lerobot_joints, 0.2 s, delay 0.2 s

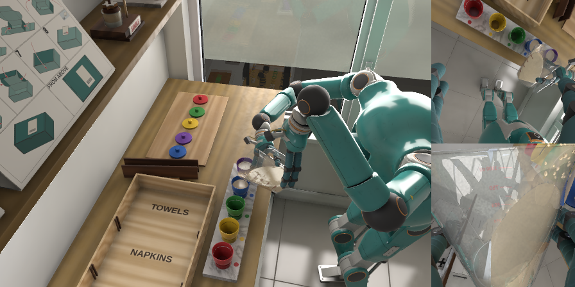R joints 57 51 -43 105 128 -36 82, 464 28 133, 3 99 -15, 54 -15 -83, 109, tips 0 -63 146, 12 64 147, -12 60 147. L joints 117 74 -46 88 -71 114 -28, 471 247 411, 21 -20 -96, 16 -96 23, 126, tips 0 75 145, 12 -74 147, -12 -74 147. Torso joints 445. Base. Camera 646 1005 1170, 0 -74 -67, -100 3 -3
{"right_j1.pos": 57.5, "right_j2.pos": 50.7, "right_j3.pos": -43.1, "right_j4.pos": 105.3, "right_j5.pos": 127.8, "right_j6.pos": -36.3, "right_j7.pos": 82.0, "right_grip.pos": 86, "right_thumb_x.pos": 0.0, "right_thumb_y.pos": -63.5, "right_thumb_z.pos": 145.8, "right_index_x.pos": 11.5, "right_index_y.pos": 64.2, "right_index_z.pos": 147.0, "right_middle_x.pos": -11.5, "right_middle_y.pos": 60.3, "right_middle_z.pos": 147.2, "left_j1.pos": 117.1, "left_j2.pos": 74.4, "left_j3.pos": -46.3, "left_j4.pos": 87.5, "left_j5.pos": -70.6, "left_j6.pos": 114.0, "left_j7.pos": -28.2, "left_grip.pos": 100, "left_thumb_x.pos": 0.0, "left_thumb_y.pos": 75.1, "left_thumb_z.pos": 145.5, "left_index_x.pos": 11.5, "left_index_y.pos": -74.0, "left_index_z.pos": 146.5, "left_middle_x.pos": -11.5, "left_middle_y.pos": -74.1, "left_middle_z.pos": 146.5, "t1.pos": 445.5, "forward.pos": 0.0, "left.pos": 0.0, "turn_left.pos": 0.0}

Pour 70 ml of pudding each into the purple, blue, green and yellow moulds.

{"right_j1.pos": 62.1, "right_j2.pos": 47.0, "right_j3.pos": -46.2, "right_j4.pos": 102.8, "right_j5.pos": 125.2, "right_j6.pos": -34.1, "right_j7.pos": 85.3, "right_grip.pos": 74, "right_thumb_x.pos": 0.0, "right_thumb_y.pos": -39.7, "right_thumb_z.pos": 147.4, "right_index_x.pos": 11.5, "right_index_y.pos": 40.3, "right_index_z.pos": 149.6, "right_middle_x.pos": -11.5, "right_middle_y.pos": 35.2, "right_middle_z.pos": 148.8, "left_j1.pos": 117.0, "left_j2.pos": 74.5, "left_j3.pos": -46.3, "left_j4.pos": 87.6, "left_j5.pos": -70.5, "left_j6.pos": 113.9, "left_j7.pos": -28.2, "left_grip.pos": 100, "left_thumb_x.pos": 0.0, "left_thumb_y.pos": 75.1, "left_thumb_z.pos": 145.4, "left_index_x.pos": 11.5, "left_index_y.pos": -74.1, "left_index_z.pos": 146.5, "left_middle_x.pos": -11.5, "left_middle_y.pos": -74.1, "left_middle_z.pos": 146.5, "t1.pos": 445.6, "forward.pos": 0.0, "left.pos": 0.0, "turn_left.pos": 0.0}
